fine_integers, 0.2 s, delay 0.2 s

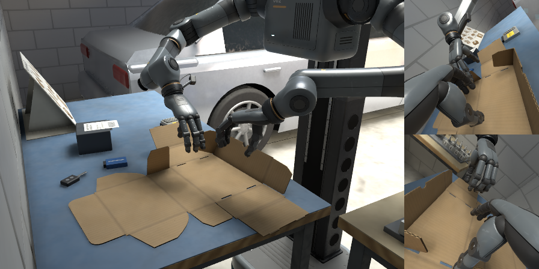R 507 3 902, 0 4 -100, 5 100 4, 96, tips 17 -13 122, 29 106 123, 6 107 124, -18 107 121. L 446 151 922, 19 -21 -96, -45 85 -28, 50, tips 17 -13 124, 27 -80 125, 6 -80 125, -16 -80 121. Base. Camera 975 832 1306, -49 -79 -38, -85 53 -1
50733,286,90169,-778,-31376,-678,9600,1651,-1293,12183,2907,10608,12345,560,10678,12424,-1799,10695,12096,44568,15119,92241,-7410,28872,-3826,5013,1698,-1317,12391,2656,-7997,12484,560,-7964,12462,-1554,-7996,12110,0,0,0

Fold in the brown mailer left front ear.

51050,2932,83238,-581,-31431,-100,9600,1661,-1311,12196,2888,10626,12355,560,10696,12422,-1757,10693,12144,37705,19956,92594,-10604,26490,-5909,4585,1710,-1439,12360,2613,-7938,12467,560,-7911,12442,-1583,-7917,12109,2,0,-4
